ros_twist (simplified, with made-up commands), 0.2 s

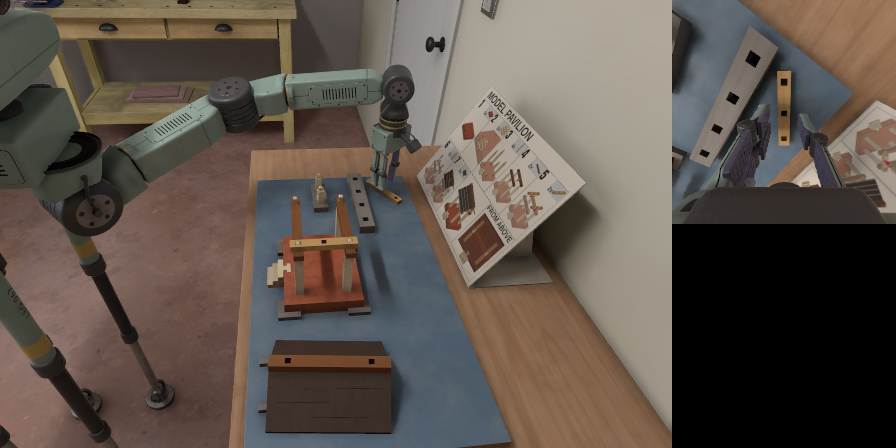R 859 200 66, 0 0 -100, 83 56 0, 36. Base. Camera 614 -676 670, 11 76 -65, 99 -11 3

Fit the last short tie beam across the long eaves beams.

twist: {linear: {x: -0.003, y: 0.003, z: -0.091}, angular: {x: 0.00, y: 0.00, z: 0.00}}
gripper: {position: 0.036}
cmd_vel: {linear: {x: 0.000, y: 0.000}, angular: {z: 0.00}}
